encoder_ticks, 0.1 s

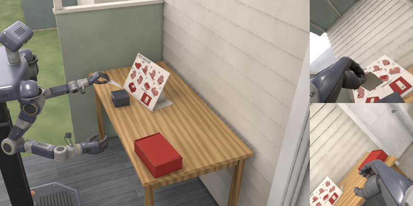R joints 18 -27 26 114 97 -52 0, 388 -276 965, 67 73 -8, 74 -68 0, 41, tips 15 19 125, 21 74 126, 4 75 125, -12 75 122, -27 77 109. L joints -81 -23 87 94 -10 11 34, 576 322 979, 90 -2 -43, -43 1 -90, 0, tips 15 -42 124, 21 -53 125, 5 -52 125, -12 -48 120, -28 -51 109. Torso joints 588. Base. Camera 138 -1747 2085, 30 80 -52, 93 -36 0
2253,1739,2349,3350,3152,1453,2045,41,15,19,125,21,74,126,4,75,125,-12,75,122,-27,77,109,1128,1787,3040,3118,1935,2173,2431,0,15,-42,124,21,-53,125,5,-52,125,-12,-48,120,-28,-51,109,588,0,0,2048

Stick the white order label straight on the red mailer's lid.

2253,1739,2349,3350,3153,1453,2045,41,15,18,124,21,75,126,4,75,125,-12,75,122,-27,76,109,1124,1781,3044,3130,1938,2161,2435,0,17,-55,119,21,-45,121,5,-48,122,-12,-48,120,-28,-51,109,589,0,0,2048
